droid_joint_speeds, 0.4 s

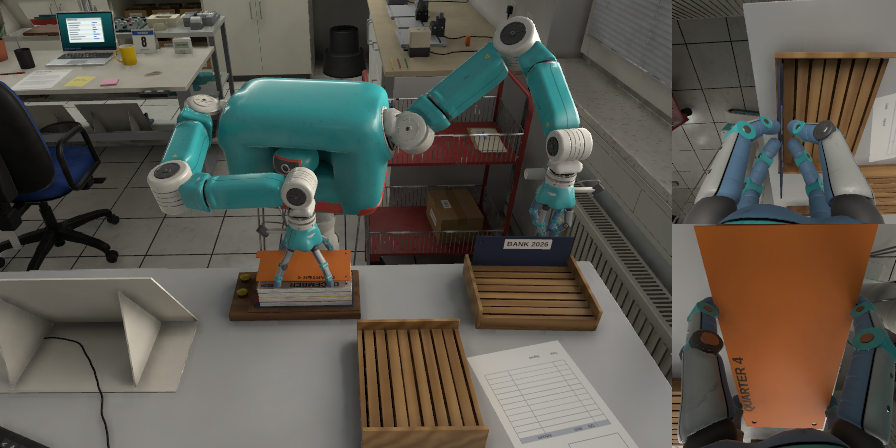R joints 90 11 -67 89 -97 97 128, 375 70 840, 0 0 -100, -82 57 0, 126, tips 0 -81 118, 82 0 117, 0 82 117, -81 0 118. L joints 41 141 -71 116 -54 57 34, 210 611 893, 1 0 -100, 60 80 1, 16, tips 0 15 123, 15 0 123, 0 -15 123, -15 0 123. Torso joints 322. Base. Camera 1230 325 1583, -80 -17 -57, -19 98 -2

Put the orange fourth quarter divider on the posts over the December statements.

[-0.01, 0.01, -0.01, 0.03, -0.04, -0.03, 0.01, 0.00, 0.000, 0.002, -0.001, 0.000, 0.000, 0.000, 0.000, 0.003, -0.001, 0.000, 0.000, 0.000, 0.00, 0.00, -0.03, 0.01, -0.01, -0.03, -0.01, 0.87, 0.000, 0.000, 0.000, 0.000, 0.000, 0.000, 0.000, 0.000, 0.000, 0.000, 0.000, 0.000, 0.000, 0.000, 0.000, 0.000]
